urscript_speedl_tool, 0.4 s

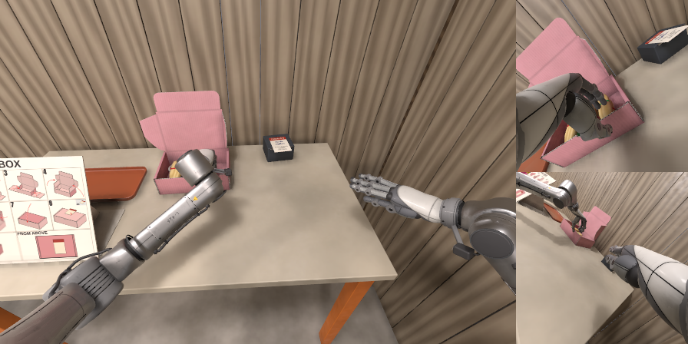R 318 478 392, -28 91 31, -60 -42 68, 36, tips 30 105 101, 29 152 109, 5 162 115, -19 157 105. L -166 528 632, -3 95 31, 9 31 -95, 41, tips 14 -21 134, 25 -79 136, 7 -79 135, -12 -81 132. Base. Head -2 39. Camera 1400, 0 64 77, 100 0 0

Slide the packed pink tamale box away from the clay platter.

speedl(in_tool([0.000, 0.000, 0.000, 0.00, 0.00, 0.00]), a=5) # right
rq_move(166) # right
set_thumb([0.000, 0.000, 0.000]) # right
set_index([0.000, 0.000, 0.000]) # right
set_middle([0.000, 0.000, 0.000]) # right
set_ring([0.000, 0.000, 0.000]) # right
speedl(in_tool([-0.001, 0.019, 0.054, 0.00, 0.00, 0.00]), a=5) # left
rq_move(184) # left
set_thumb([0.003, -0.006, 0.000]) # left
set_index([0.000, 0.015, 0.000]) # left
set_middle([0.000, 0.015, 0.000]) # left
set_ring([0.000, 0.015, 0.000]) # left
set_base([0.000, 0.000, 0.000])
set_head([0.00, 0.00])
